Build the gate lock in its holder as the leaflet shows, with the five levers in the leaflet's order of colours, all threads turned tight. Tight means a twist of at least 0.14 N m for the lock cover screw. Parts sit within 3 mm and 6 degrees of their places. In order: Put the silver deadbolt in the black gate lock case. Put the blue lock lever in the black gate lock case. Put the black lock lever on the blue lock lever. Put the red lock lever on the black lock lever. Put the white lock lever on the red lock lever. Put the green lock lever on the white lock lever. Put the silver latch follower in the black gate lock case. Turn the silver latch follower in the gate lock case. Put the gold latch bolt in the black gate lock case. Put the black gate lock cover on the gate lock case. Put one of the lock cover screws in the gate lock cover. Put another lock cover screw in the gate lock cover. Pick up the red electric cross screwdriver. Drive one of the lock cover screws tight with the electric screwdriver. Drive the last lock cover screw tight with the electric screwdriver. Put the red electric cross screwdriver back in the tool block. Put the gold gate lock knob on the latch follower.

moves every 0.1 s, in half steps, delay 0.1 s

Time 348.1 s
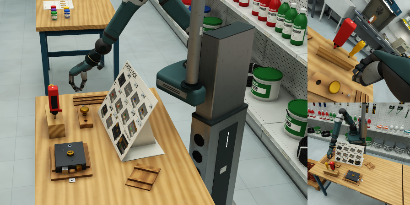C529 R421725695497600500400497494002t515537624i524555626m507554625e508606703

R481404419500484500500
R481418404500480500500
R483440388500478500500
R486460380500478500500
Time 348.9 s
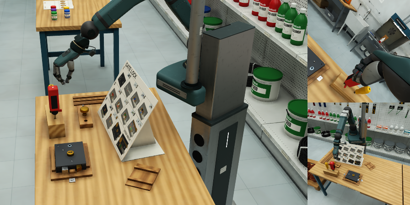C529 R415699653498600501406498466002t515537624i524555626m507554625e514603691

R515538376501478502500
R520554383501480502500
R522572395498482501500
R523588405498484501500
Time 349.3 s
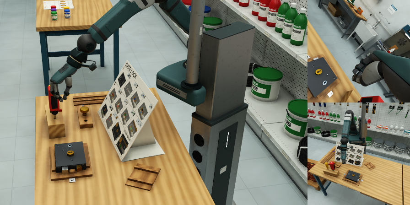C529 R417706627498600501413498451002t515537624i524555626m507554625e509610680

R521600417498486501500
R521606426498488501500
R523606431498488501500
R524602435499488503500
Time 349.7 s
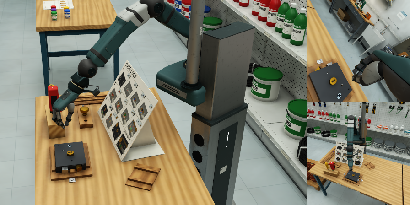C529 R421726609498600500418498442002t515537624i524555626m507554625e503622668

R518584451499490503500
R512564471
R507540486500498500500
R505522496
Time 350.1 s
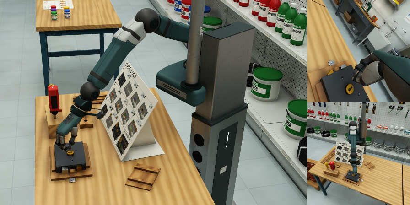C529 R425744599497600500422498437002t515537624i524555626m507554625e499634660

R502510499
hold
hold
hold
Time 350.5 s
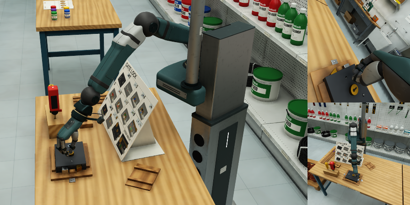C529 R425748598497600500423498437002t515537624i524555626m507554625e499636659

R512506497500500500500
R519512494500498500500
R517516495
R511514495500498500500
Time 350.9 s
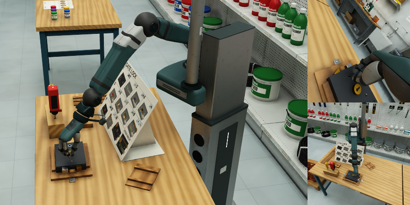C529 R428749597497600500423498436002t515537624i524555626m507554625e499636659

R506510498
hold
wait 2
R500502500
R500504500
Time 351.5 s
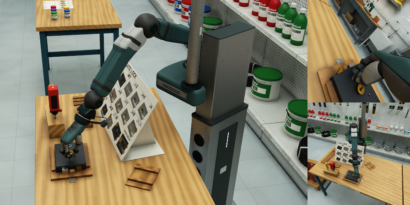C529 R429751597497600500424498435002t515537624i524555626m507554625e499637658

R500504500
R501504502
hold
hold
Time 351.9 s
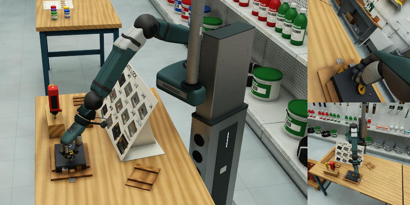C529 R429752597497600500424498435002t515537624i524555626m507554625e499638658

hold
Rt501499500i500499500
Ri500499500
Ri500499500
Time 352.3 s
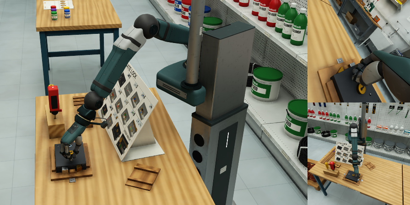C529 R429752597497600500424498435003t515537624i524555626m507553625e499638658

hold
Rt500499500
hold
hold
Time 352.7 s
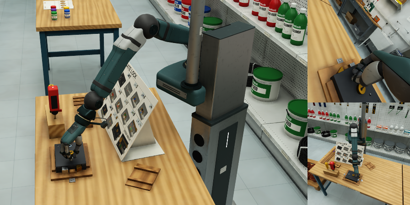C529 R429752597497600500424498435004t516536624i524555626m507553625e499638658

hold
Rt499499500
hold
hold
